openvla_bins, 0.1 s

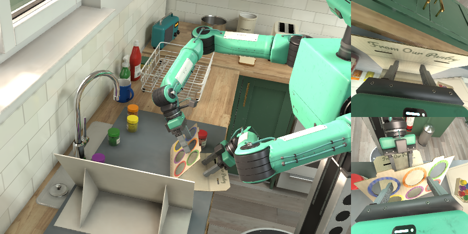R 50 106 1555, 44 88 18, -15 27 -95, 95. L 119 198 1599, -74 56 36, 1 55 -83, 59. Base. Camera 1071, 9 -83 -55

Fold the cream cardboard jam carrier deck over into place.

131 132 130 125 125 136 219 128 128 128 128 128 128 136 128 128 128
